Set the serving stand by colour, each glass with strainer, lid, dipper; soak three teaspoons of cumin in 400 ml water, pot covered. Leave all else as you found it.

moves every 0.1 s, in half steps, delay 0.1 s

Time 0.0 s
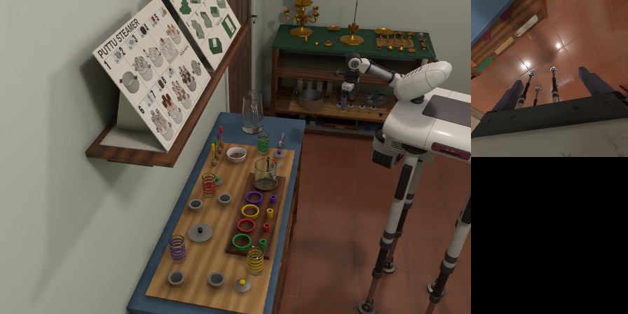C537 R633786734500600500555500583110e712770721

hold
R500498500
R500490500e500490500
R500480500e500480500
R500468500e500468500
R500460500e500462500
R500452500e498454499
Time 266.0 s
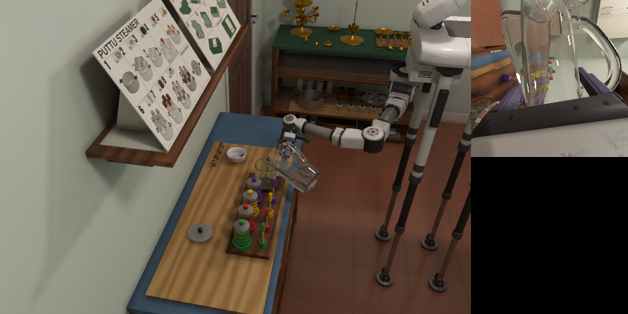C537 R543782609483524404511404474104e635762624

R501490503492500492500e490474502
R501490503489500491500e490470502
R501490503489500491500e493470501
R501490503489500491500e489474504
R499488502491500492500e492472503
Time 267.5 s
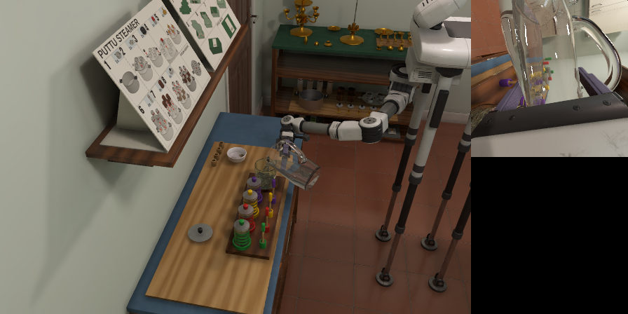C537 R543781609484518403503402481104e631753625

hold
hold
hold
hold
hold
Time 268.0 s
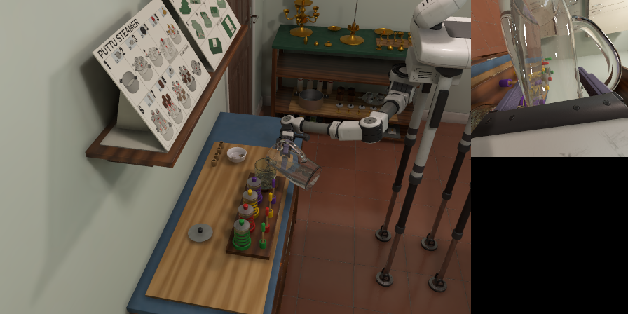C537 R543780609484518403503402481104e631753625

R499492502492500492500e497486503
R498490504491500492500e491476507
R498488504489500491500e488468508
R498490504491500492500e488472508
R498492504491500490500
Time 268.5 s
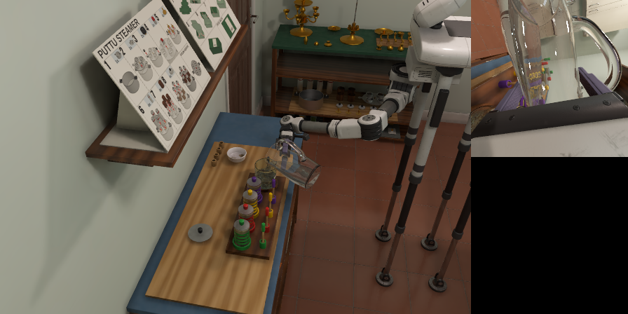C537 R543780610485516403501401484104e630749626

R498488504490500489500e489470510
R498490504e486474512
R498490504492500492500e489474510
R499492502e492480508
R502494501493500495500e496488505
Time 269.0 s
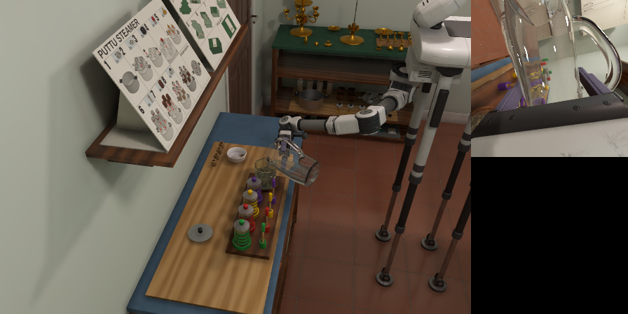C537 R542779611485513402496401487104e627744628

Re497496503
R502494501
hold
hold
R506500496505500509500e506490496
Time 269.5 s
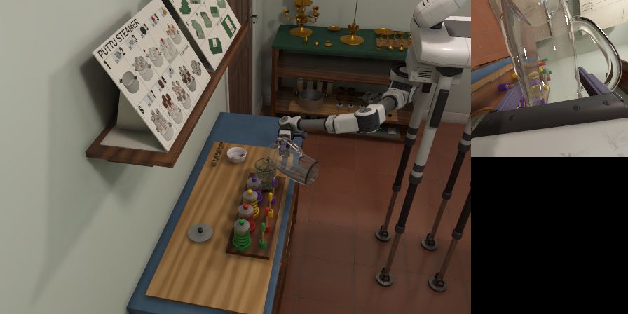C537 R542779611485513402495401488104e627743629

R512508492514500519500e516482489
R516512489518500523500e522478485
R515512491517500521500e524480484
R513506490517500521500e528490481
R512502492517500521500e534498477
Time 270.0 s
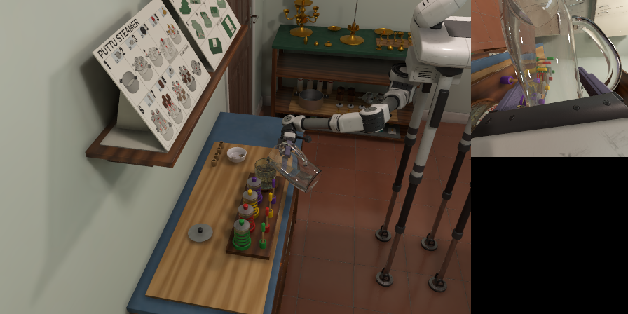C537 R544782609481525405514405472104e633740624

R518496488517500522500e542502472
R522494483515498520500e544502473
R516492487508498512500e529500484
Re511496494
hold
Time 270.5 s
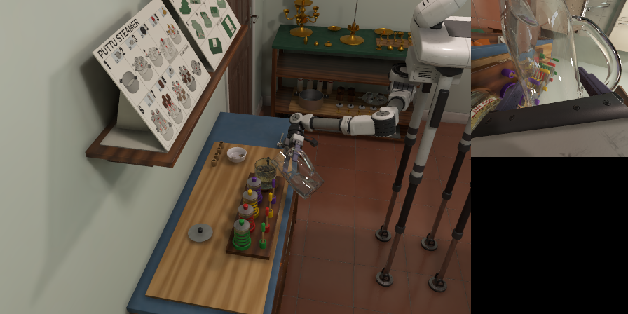C537 R548783605476536410531415458104e641742619

hold
hold
hold
hold
hold
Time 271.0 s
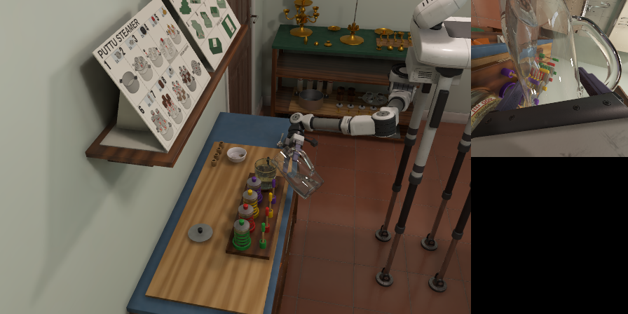C537 R548783605476536410530414458104e641742620

hold
R502494501
hold
hold
hold
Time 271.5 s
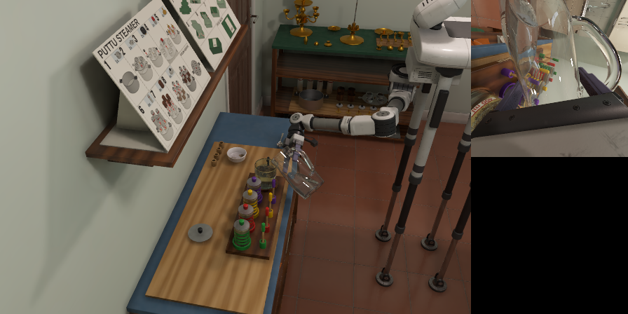C537 R548783605477536410530414458104e641742620

hold
hold
hold
hold
hold
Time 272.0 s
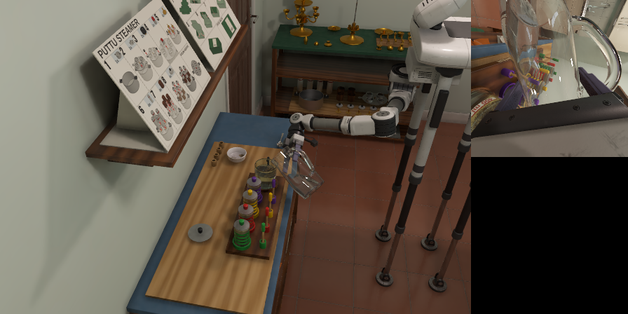C537 R548783605477536410530414458104e641742620

hold
hold
hold
hold
hold
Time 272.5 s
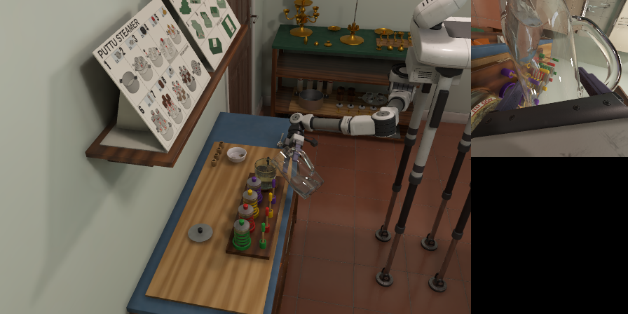C537 R548783605477536410530414458104e641742620

hold
hold
hold
hold
hold
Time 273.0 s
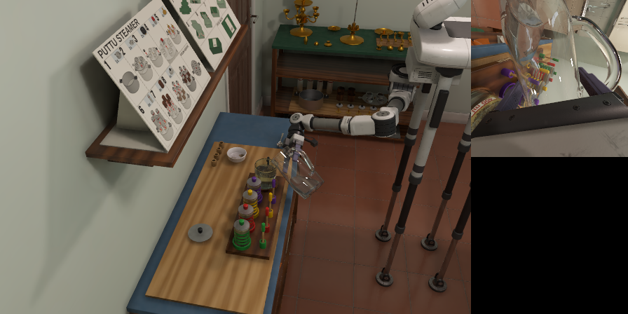C537 R548783605477536410530414458104e641742620

hold
hold
hold
hold
hold
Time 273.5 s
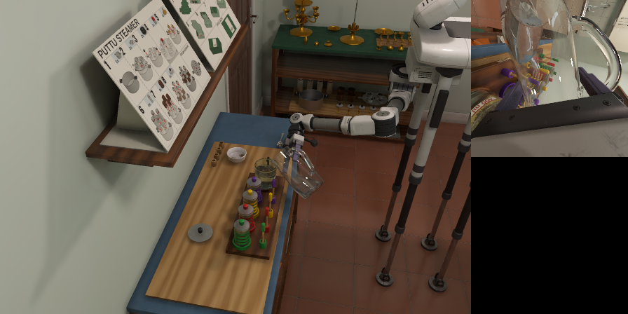C537 R548783605477536410530414458104e641742620

hold
hold
hold
hold
hold
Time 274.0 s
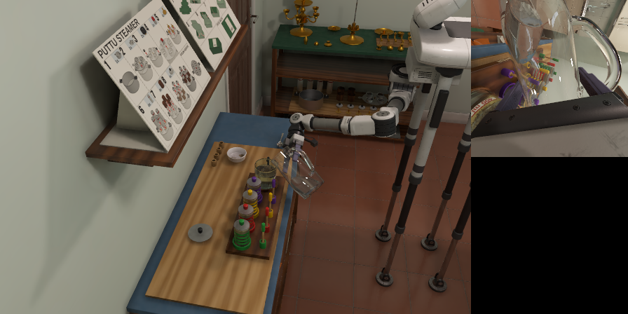C537 R548783605477536410530414458104e641742620

hold
hold
hold
hold
hold
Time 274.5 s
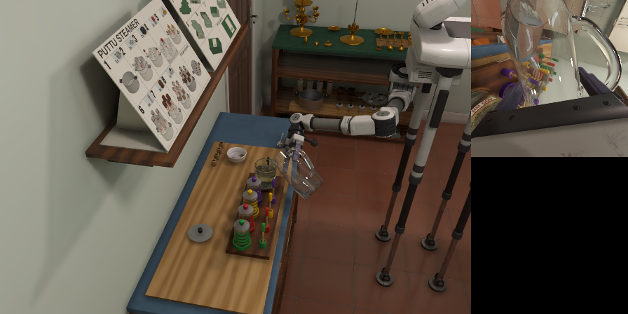C537 R548783605477536410530414458104e641742620

hold
hold
hold
hold
hold
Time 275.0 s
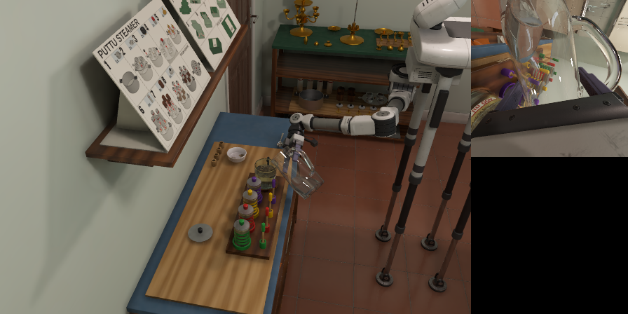C537 R548783605477536410530414458104e641742620

hold
hold
hold
hold
hold
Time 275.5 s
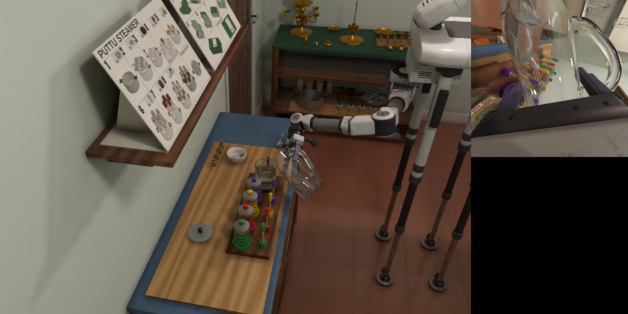C537 R548783605477536410530414458104e641742620

hold
hold
hold
hold
hold
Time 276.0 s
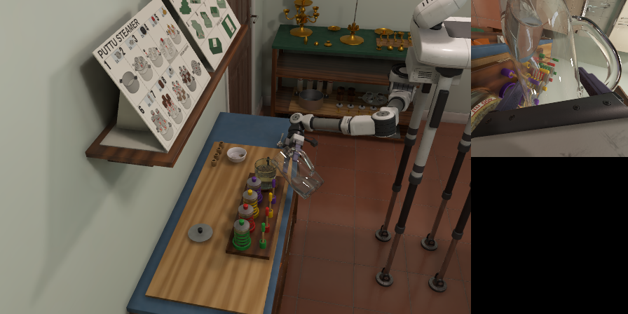C537 R548783605477536410530414458104e641742620

hold
hold
hold
hold
hold
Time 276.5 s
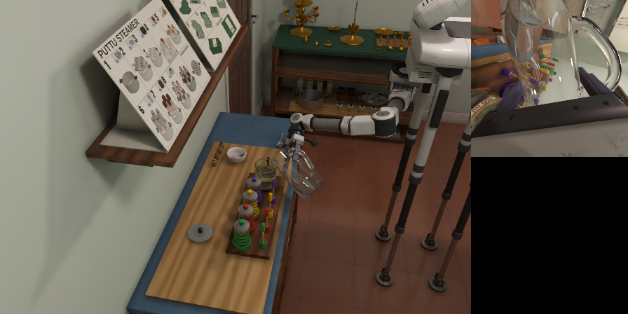C537 R548783605477536410530414458104e641742620

hold
hold
hold
hold
hold
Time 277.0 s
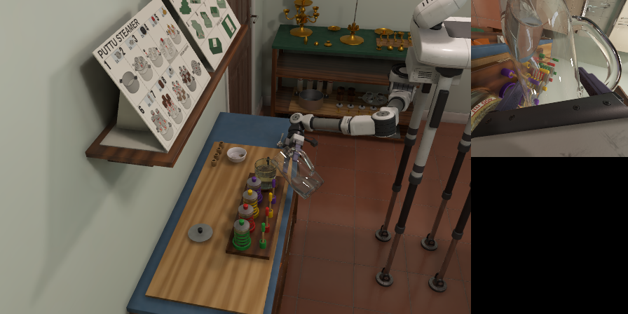C537 R548783605477536410530414458104e641742620

hold
hold
hold
hold
hold
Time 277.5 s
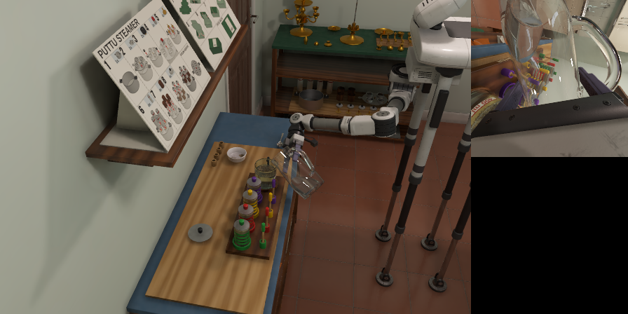C537 R548783605477536410530414458104e641742620

hold
hold
hold
hold
hold
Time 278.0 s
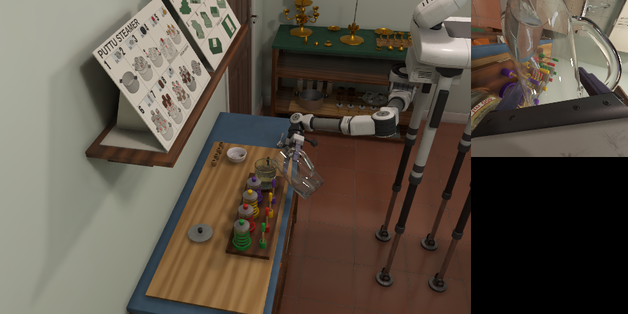C537 R548783605477536410530414458104e641742620

hold
hold
hold
hold
hold
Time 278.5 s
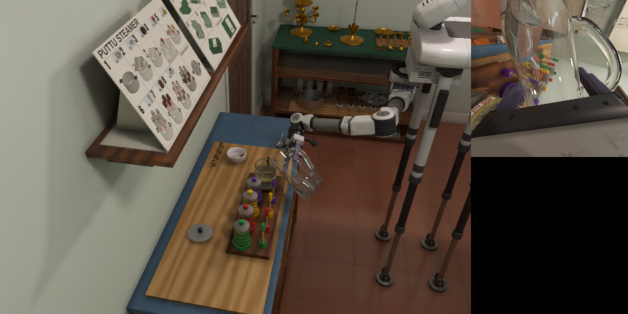C537 R548783605477536410530414458104e641742620

hold
hold
hold
hold
hold
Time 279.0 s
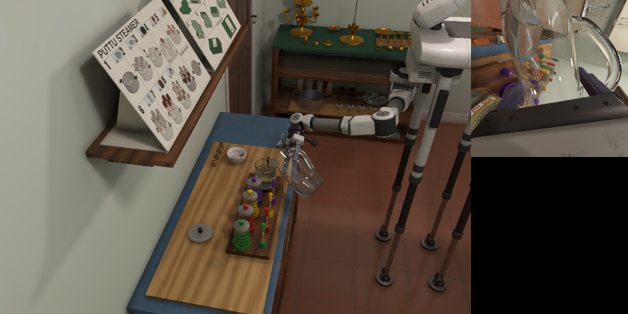C537 R548783605477536410530414458104e641742620

hold
hold
hold
hold
hold
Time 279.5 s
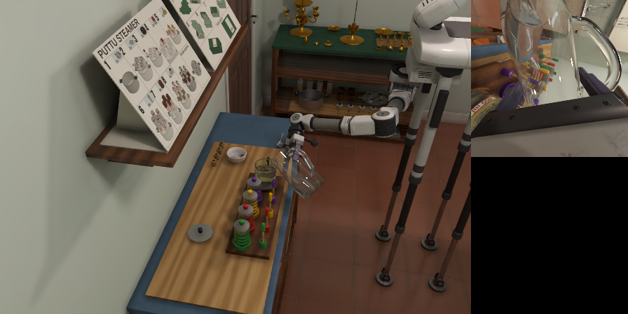C537 R548783605477536410530414458104e641742620

hold
hold
hold
hold
hold
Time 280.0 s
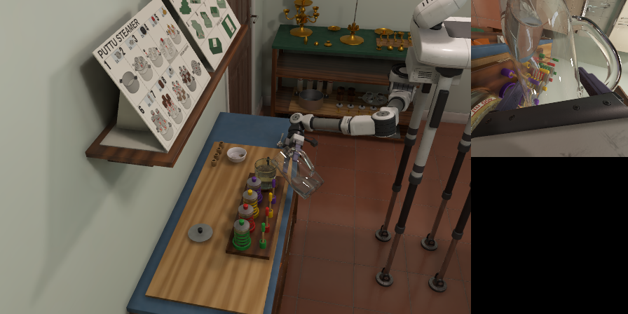C537 R548783605477536410530414458104e641742620

hold
hold
hold
hold
hold
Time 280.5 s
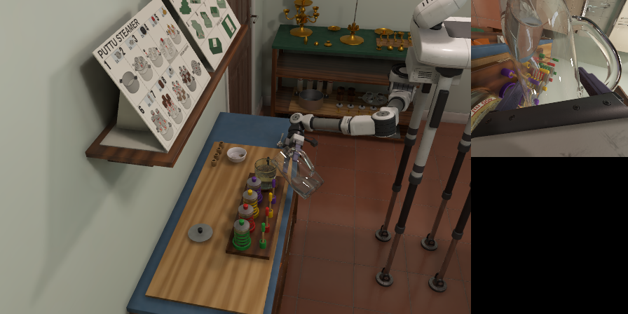C537 R548783605477536410530414458104e641742620

hold
hold
hold
hold
hold
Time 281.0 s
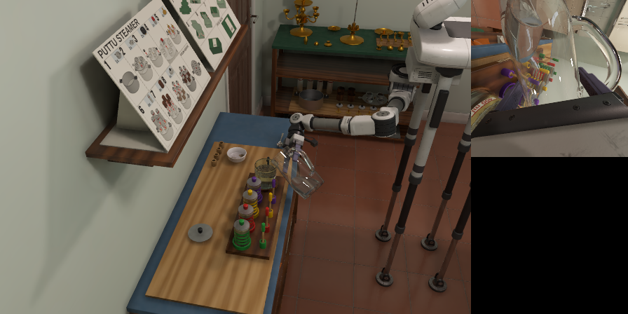C537 R548783605477536410530414458104e641742620

hold
hold
hold
hold
hold
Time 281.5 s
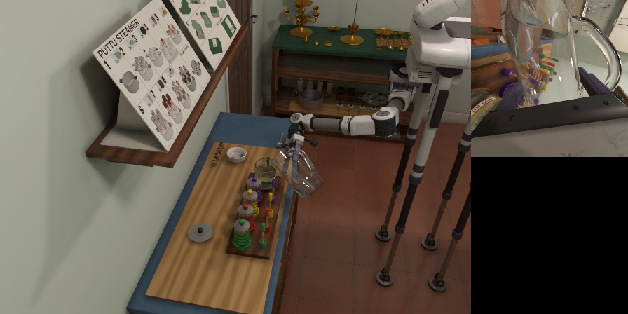C537 R548783605477536410530414458104e641742620

hold
hold
hold
hold
hold
